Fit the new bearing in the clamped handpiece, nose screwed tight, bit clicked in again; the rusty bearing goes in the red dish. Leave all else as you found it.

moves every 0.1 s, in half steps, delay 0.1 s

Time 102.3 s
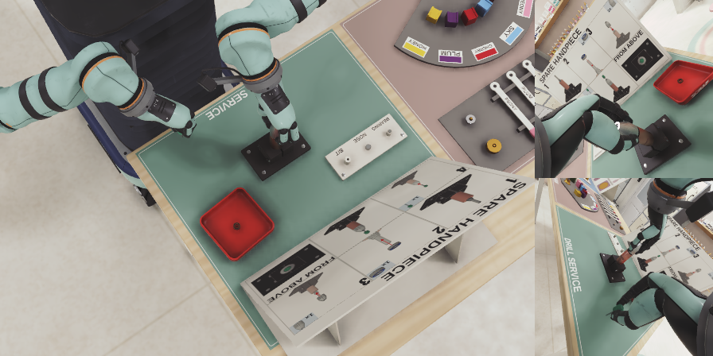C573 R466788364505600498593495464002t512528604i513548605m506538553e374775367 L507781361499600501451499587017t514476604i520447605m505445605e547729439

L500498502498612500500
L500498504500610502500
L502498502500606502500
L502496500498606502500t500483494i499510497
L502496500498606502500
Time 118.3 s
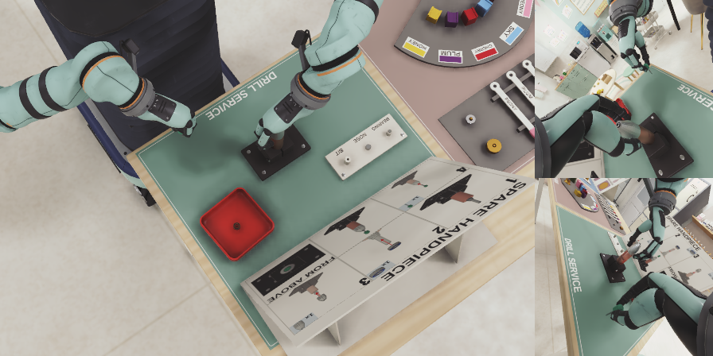C573 R466788364505600498593495464002t512528604i513548605m506538553e374775367 L508782361500600501562499578031t513482605i520439606m505439606e550731446

L498498504498392500500
L498496502498390502500
L498496502498390500500
L498496502498390498500
L498496504500390498500
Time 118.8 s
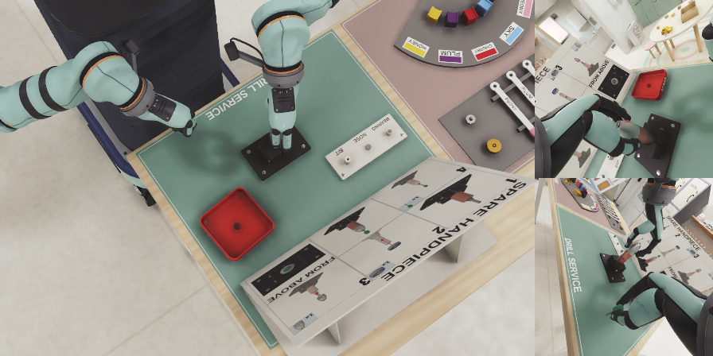C573 R466788364505600498593495464002t512528604i513548605m506538553e374775367 L507782362498600501464499593031t513482605i520439606m505439606e546734440

L498496504500396498500
L498496502500412496500
L498496502500438496500
L500496502500470496500
hold
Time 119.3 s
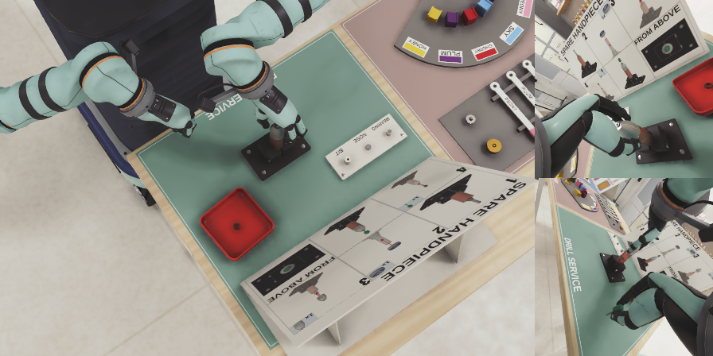C573 R465788364505600498593495464002t512528604i513548605m506538553e374775367 L507782362499600499409499542031t513482605i520439606m505439606e536734428

L500496504500498498500
hold
L500498502500500500500
hold
L500498504
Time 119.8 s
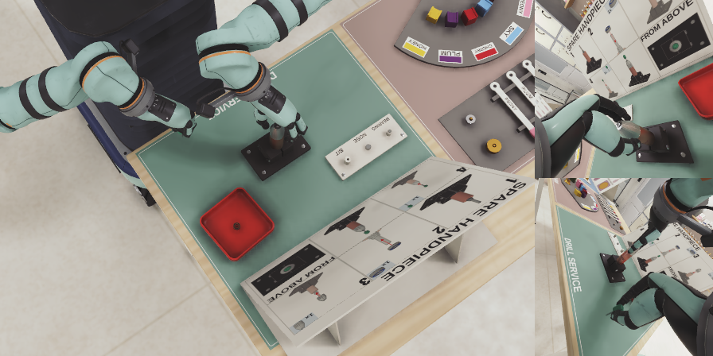C573 R465788364505600498593495464002t512528604i513548605m506538553e374775367 L507782362500600500408500540031t513482605i520439606m505439606e536734427

Lt500497500i500503500m500503500
L500498504t500494500i500506500m500506500
Rt501509497i501492497 Li500506500
Lt500495500i500506500m500506500
Lt499500500i500502500m500506500
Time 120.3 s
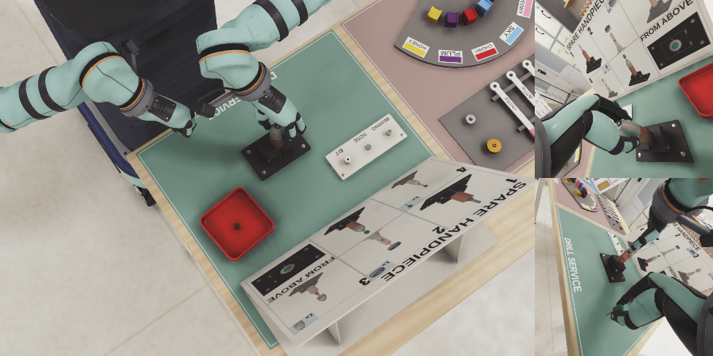C573 R465788364505600498593495464002t512528604i513548605m506538553e374775367 L507782362500600500408500540021t513478605i520444606m505444606e536734427

Lm500506499
Lt500495499i499505499m500503499
Lt502483495i499510497m500506496
L498498502500504500500t503476492i498513496m500509495
L498498502500526500500
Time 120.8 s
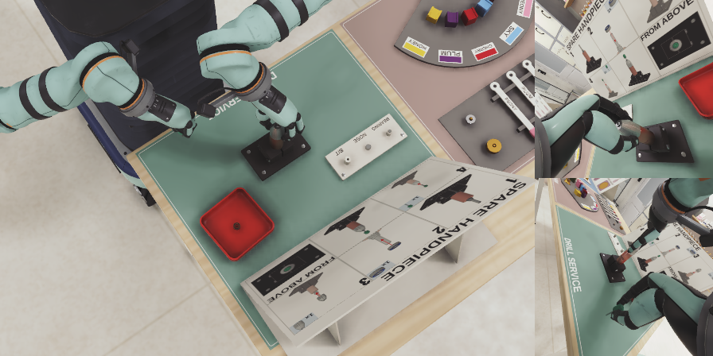C573 R466788364505600498593495464002t512529604i513548605m506538553e374775367 L507782362500600500409500541017t512476604i520446606m505448605e536734428

L500496502500552500500t503477492i498513496m500510496
L500498500500576502500t504475490i498515495m499511495
L500498500500594502500t504473488i497516494m499513494
L500498500500602500500t505471488i497517494
L498498500500604500500t505472488
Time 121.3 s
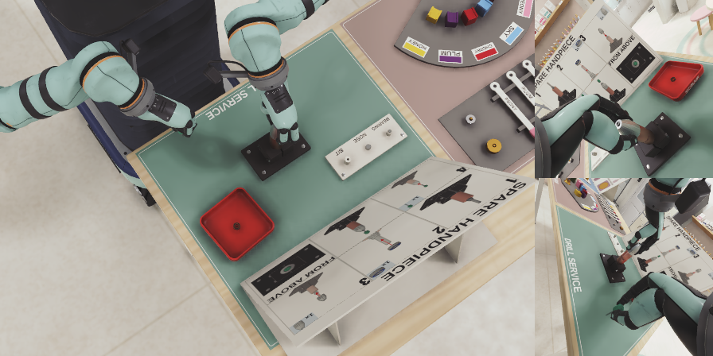C573 R466788364505600498593495464002t512529604i513548605m506538553e374775367 L508782362500600501460499592016t512475604i520446606m505448605e546736441

L498498500500606502500
L498498500500604502500
L498498500498604502500
L496498500498602502500
L496496500500592502500
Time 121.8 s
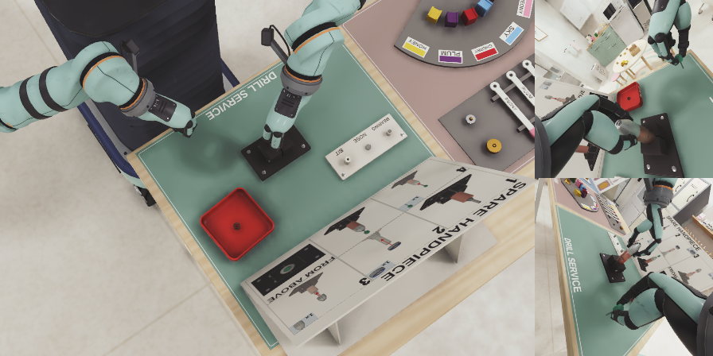C573 R466788364505600498593495464002t512529604i513548605m506538553e374775367 L508782361500600500555500583015t511475604i521446606m505448605e550731446

L496496500500576500500
L496496500498546500500
L496496502498518500500
hold
hold
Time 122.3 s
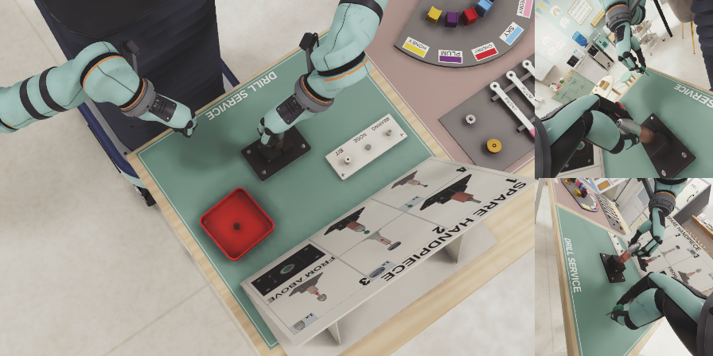C573 R466788364505600498593495464002t512529604i513548605m506538553e374775367 L508782361499600499582501557015t514476604i521446606m505450605e547733442

L496496504502528498500
L496498504500556498500t503471487i496518493m500510495
L494498503500566498500
L494496503500572498500
L493496505500574498500t499471488m500508496
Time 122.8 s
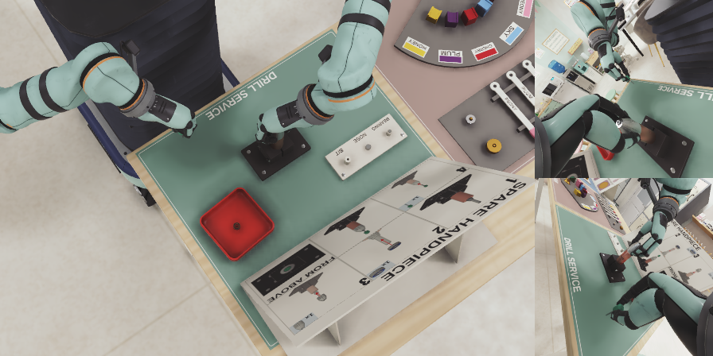C573 R466788364505600498593495464002t512529604i513548605m506538553e374775367 L507782360499600500599501514014t519475604i519445606m504452604e541733433

L493496507500574498500
L495496508500576498500t495472488m501506497
L495496508500570498500t493472488m501504498
L497496508500544498500t490472487i499520492
Lt487472487m501501499
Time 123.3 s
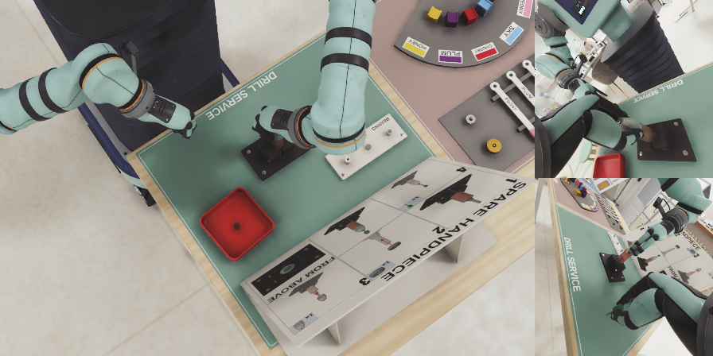C573 R465788364505600498593495464002t512529604i513548605m506538553e374775367 L506782360498600500590502456011t525474604i518445606m504456603e529730419

hold
Lt484472487m501499499
L499496506500500500500
Lt502474489i498521492m500502500
Lt510486495i498516495m499510496
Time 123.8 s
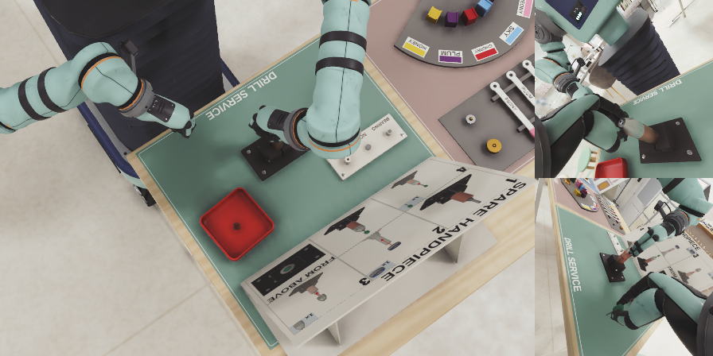C573 R465788364505600498593495464002t512529604i513548605m506538553e374775367 L505782360497600500590502456000t505456597i519451604m506451604e528730419

Lt510491497
Lt509491496i498515494m498514493
Lt509490496
Lm500515493
Lt509492497i499515494m503513493
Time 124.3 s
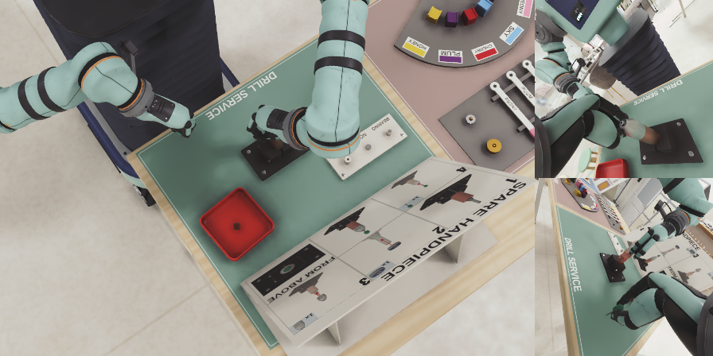C573 R465788364505600498593495464002t512529604i513548605m506538553e374775367 L505782360497600500590503456000t506455598i518451605m500452605e527730418

Lt508505503i500505498m504504497
Lt506521506i502492500m503492499
Lt505528507i502487500m502486500
Lt506532507i502486500
Lt510528503i501492500m501492500
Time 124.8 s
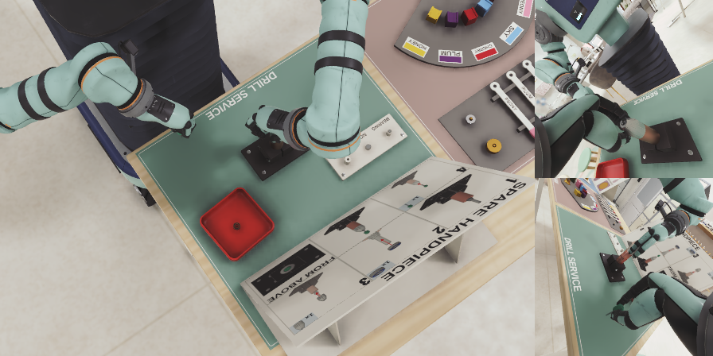C573 R465788364505600498593495464002t512529604i513548605m506538553e374775367 L506782360498600500590502456025t509478604i520439606m504440605e527730418

Lt506514500i500498500m501497500
Lt501501500m501499500
L498490504t498498500i500498500m501497500
L499478506500502496500
L503458508t499499500m500497500
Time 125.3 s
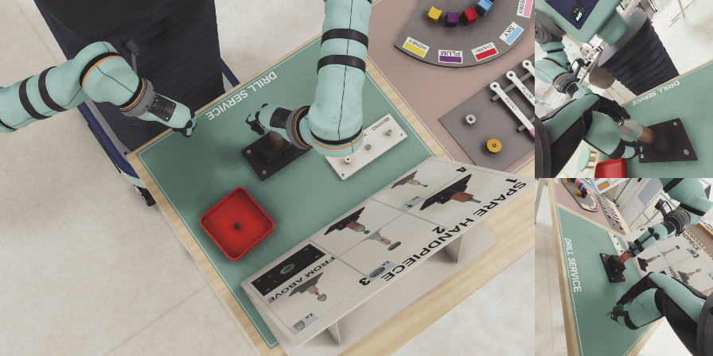C573 R465788364505600498593495464002t512529604i513548605m506538553e374775367 L506780360499600500589501455039t513488604i520436605m506436605e529729419

L503436508
R502492502 L507432509500494500500
R506480503 L511454511500482500500
R514458501500504500500 L515476512500472500500
R524432500500508498500 L515490513500466502500
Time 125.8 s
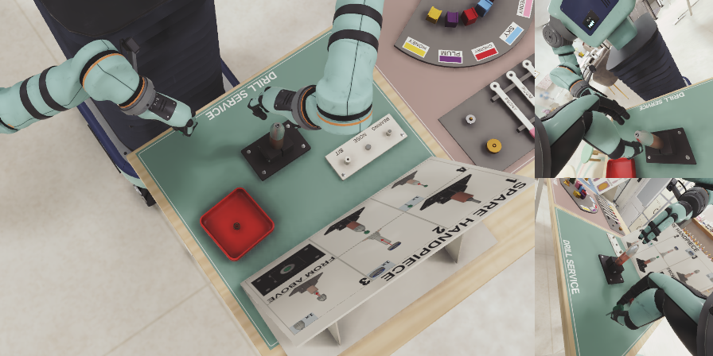C573 R467784364505600498593495463002t512529604i513548605m506538553e377774365 L509767362500600500594500466040t513487604i520435605m505434605e536723424

R536414500500508498500 L517494514500464502500
R546408498500510500500 L517496514500462500500
R560416498498512500500 L517500516500462500500
R581436498498512498500 L519500516500464502500
R595460497500512498500 L519500516500464502500
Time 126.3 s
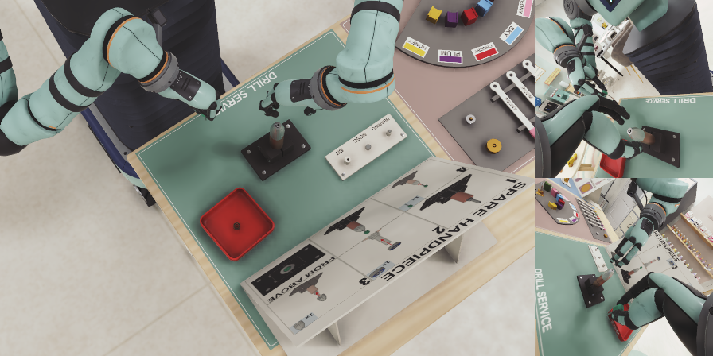C573 R483763363506600498589493454002t512529604i513548605m506538553e402764356 L514767366500600500600500501040t513487604i520435605m505434605e545725435

R601482496500510498500 L519500516500464500500e526498541
R595496497498508498500 L517498516500464500500
R579502498498508498500 L517498516500464500500
R555508497500506496500 L517500516500462500500
R528516499 L517500514500462500500
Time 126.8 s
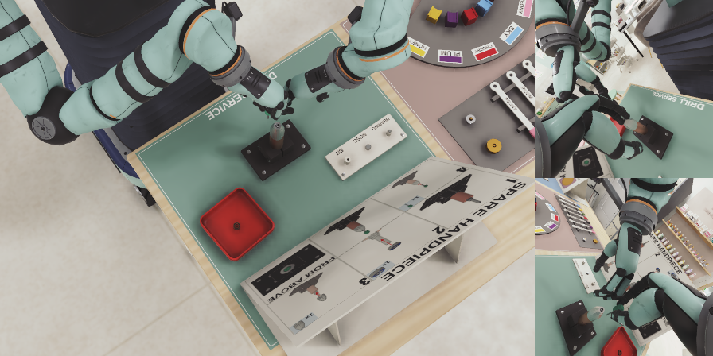C573 R506762362506600498584494447002t512529604i513548605m506538553e422757359 L519768370500600500593500536040t513487604i520435605m505434605e552725447

R508516499498500498500 L515498513500464500500
R498508500 L515498513500464500500
L517500514500464500500
R498498500500500498500 L517500514500464500500
R498498500 L517500516500464500500
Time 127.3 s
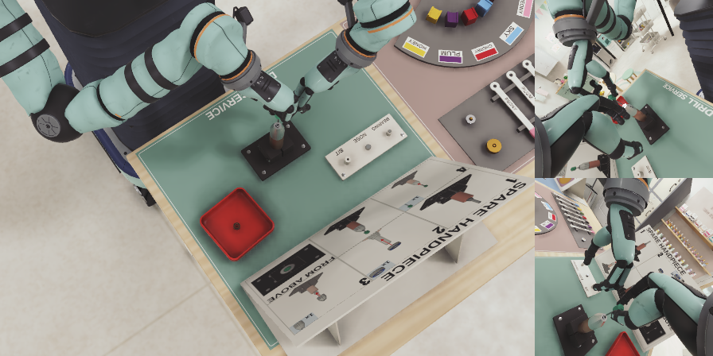C573 R508764362507600497584493447002t512529604i513548605m506538553e421758359 L524769373500600500575500566040t513487604i520435605m505434605e556724459

L517498516500464500500
L517498514500462500500
L515500513500462500500
L515500513500464500500
L515498513500464500500
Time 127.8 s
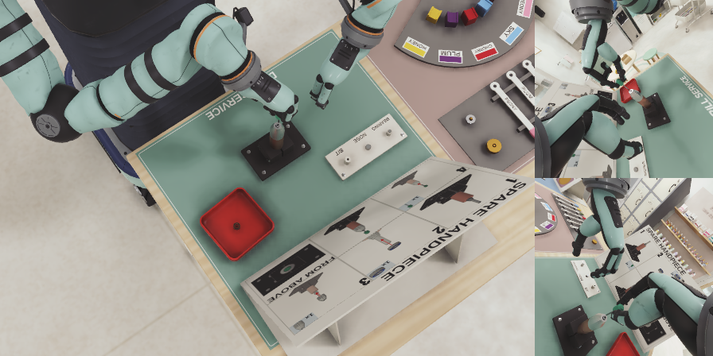C573 R508765362507600497584492447002t512529604i513548605m506538553e421758359 L530769377500600500546500589040t513487604i520435605m505434605e558721468

L515498513500464500500
L515500513500468500500
L511500511500474500500
L507498507500480500500
L502496504500488500500
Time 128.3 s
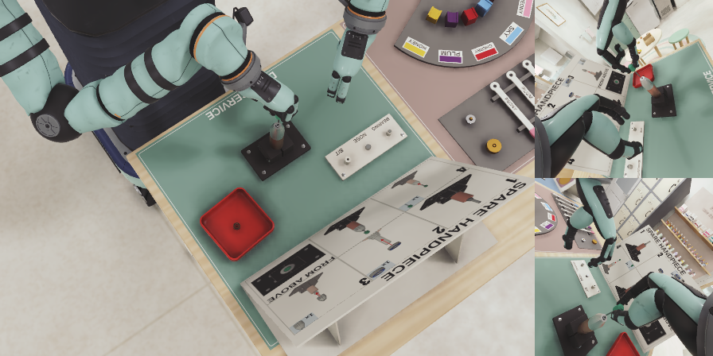C573 R508765362507600497584492447002t512529604i513548605m506538553e421758359 L534770380499600500520500598040t513487604i520435605m505434605e559718473

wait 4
R496496502
L496498500
R496496500
hold
L496496500
hold
R496498500
R494502497504502500500
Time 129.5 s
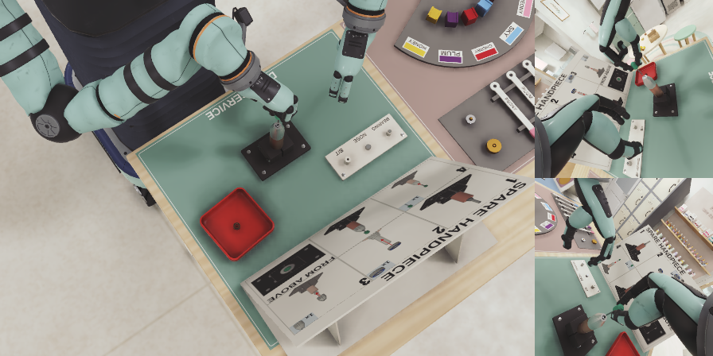C573 R507764362507600497584492447002t512529604i513548605m506538553e421758359 L534770380499600500518500598040t513487604i520435605m505434605e559718473

R496506498
R496506500
R496502500
R498500500
hold
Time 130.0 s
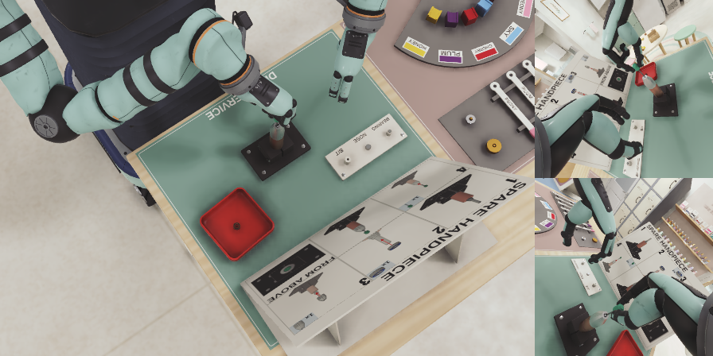C573 R507766361507600499584494446002t512529604i513548605m506538553e420759359 L534770380499600500518500598040t513487604i520435605m505434605e559718473

R498498502
hold
R496500502
hold
R496500500
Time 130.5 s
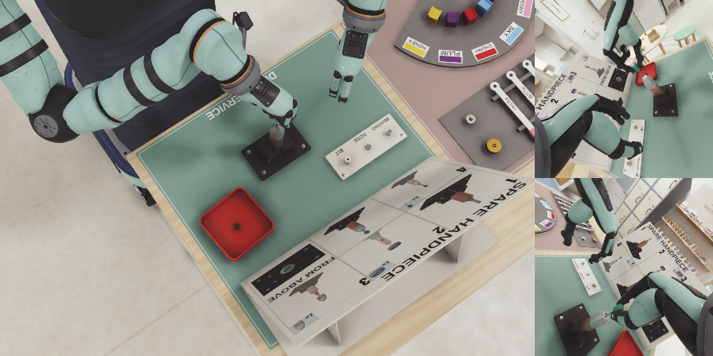C573 R507767362507600499584494446002t512529604i513548605m506538553e420759360 L534770380499600500518500598040t513487604i520435605m505434605e559718473

R498500500
hold
R496498502
hold
hold
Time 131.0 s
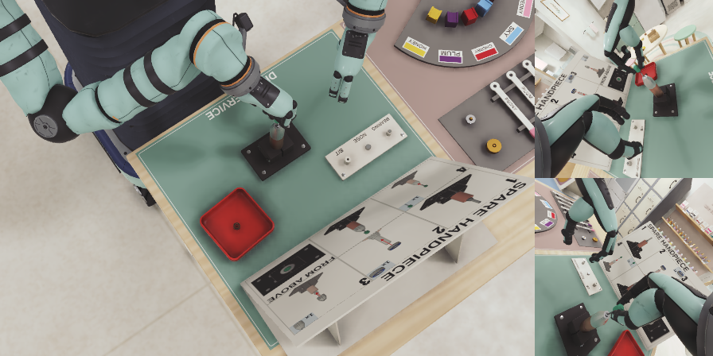C573 R507767362507600499584494446002t512529604i513548605m506538553e420759360 L534770380499600500518500598040t513487604i520435605m505434605e559718473

R498500500t502510497i502490496
R498504500t502516494i503484493
R496504502t502517494i503483493
R496504502t502518493
R498506500
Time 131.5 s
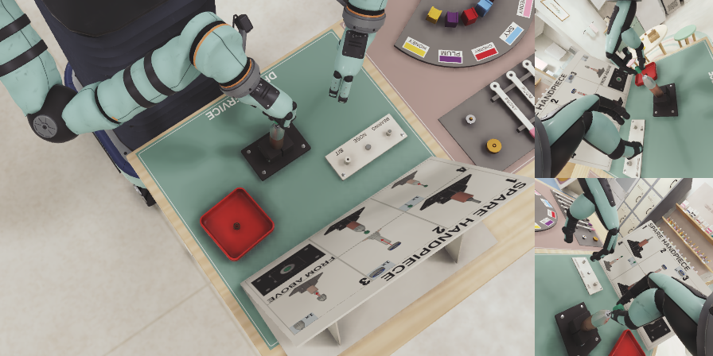C573 R507769362507600499584494446001t513529604i513548605m506538553e419760360 L534770380499600500518500598040t513487604i520435605m505434605e559718473

R498506500
R496504502
R496506502
R498510500
R498512500
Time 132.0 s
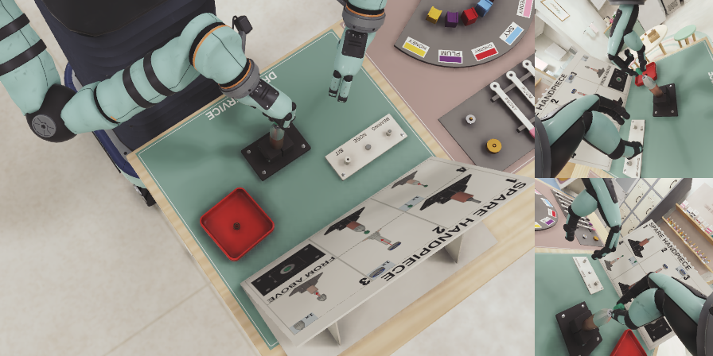C573 R507770362507600499584493446001t512530604i514548605m506538553e419760360 L534770380499600500518500598040t513487604i520435605m505434605e559718473

R498514500
hold
R498508500
R496500500
R498494500
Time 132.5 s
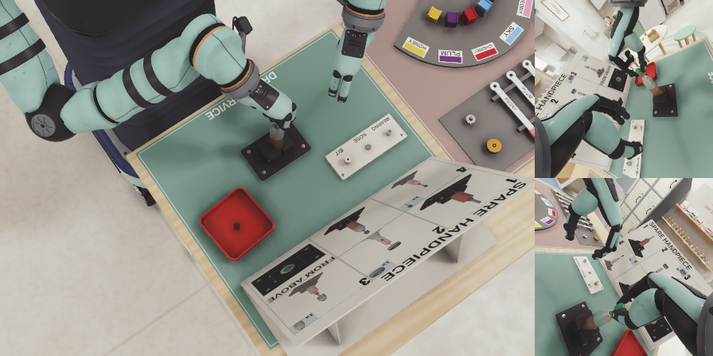C573 R507770362507600499584493446000t512530603i513548605m506538553e419760360 L533770380499600500518500598040t513487604i520435605m505434605e559718473

R498490500
R496490500
hold
hold
R496496502
hold
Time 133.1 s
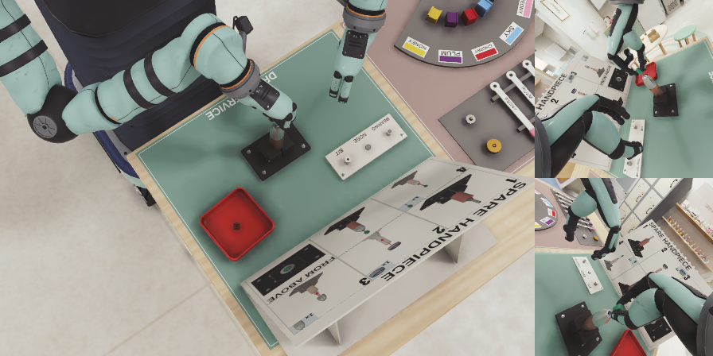C573 R507770361507600499584494446001t513530604i514548605m506538553e419760360 L534770380499600500518500598040t513487604i520435605m505434605e559718473

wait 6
Rt501512496i502487495
Rt500504499i500496499
Rt500499500i500501500
Rt500499500i500501500
Rt500498500i500502500
Rt500498500i500502500
Rt500495500i500505500m500500502
Rm500499503
Rm500499506
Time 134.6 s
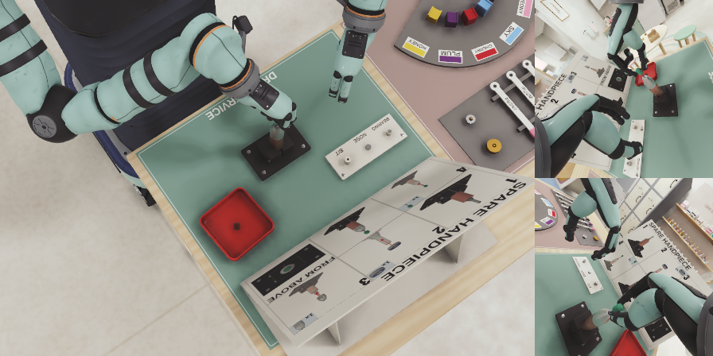C573 R507769361507600499584494446008t512525604i513553606m506538554e419760360 L534770380499600500518500598040t513487604i520435605m505434605e559718473

Rm500499504
R498494502t500498500i499503499m500500502
R498480500t500492501i499508500m500500502
R494464499t501487501i500513500
R482448496500500502500t500487500i500512500
